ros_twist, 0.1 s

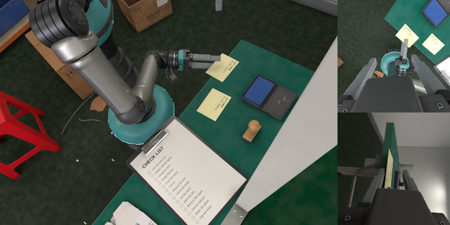R 391 -80 15, 97 -17 -15, 13 -11 99, 40. L 400 -23 256, 0 0 -100, 0 -100 0, 80. Camera 279 -644 787, -9 45 -89, 98 -11 -16

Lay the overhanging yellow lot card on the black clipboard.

right_twist: {linear: {x: 0.000, y: 0.000, z: 0.000}, angular: {x: 0.00, y: 0.00, z: 0.00}}
right_gripper: {position: 0.001}
left_twist: {linear: {x: 0.000, y: 0.000, z: 0.000}, angular: {x: 0.00, y: 0.00, z: 0.00}}
left_gripper: {position: 0.080}
